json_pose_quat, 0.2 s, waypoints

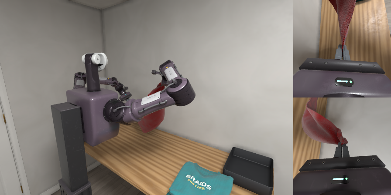R 553 -125 617, 65 61 -45, 43 18 88, 3. L 559 245 367, 17 -62 -77, -97 5 -25, 3. Base. Camera -375 -772 779, 73 64 -24, 66 -75 0
{"right": {"position": [0.553, -0.125, 0.617], "rotation": [0.170, 0.401, 0.750, 0.497], "gripper": 0.003}, "left": {"position": [0.559, 0.245, 0.367], "rotation": [0.147, 0.619, -0.708, 0.307], "gripper": 0.003}, "base": [0.000, 0.000, 0.000]}

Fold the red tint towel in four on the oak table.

{"right": {"position": [0.552, -0.130, 0.595], "rotation": [0.176, 0.411, 0.743, 0.498], "gripper": 0.000}, "left": {"position": [0.558, 0.264, 0.380], "rotation": [0.098, 0.634, -0.710, 0.291], "gripper": 0.000}}
